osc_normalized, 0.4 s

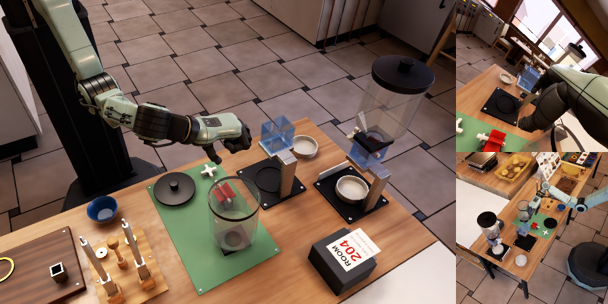R 668 256 216, 9 34 -94, 15 93 35, 49, tips 20 6 149, 20 96 150, 8 53 90, -14 49 79. Camera 1192 -102 878, -58 37 -73, 54 84 0

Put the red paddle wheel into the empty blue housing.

[-0.026, -0.282, -0.478, 0.020, -0.078, -0.066, 0.57, 0.000, 0.086, 0.001, 0.007, -0.086, 0.001, 0.000, 0.000, 0.000, 0.000, 0.000, 0.000]
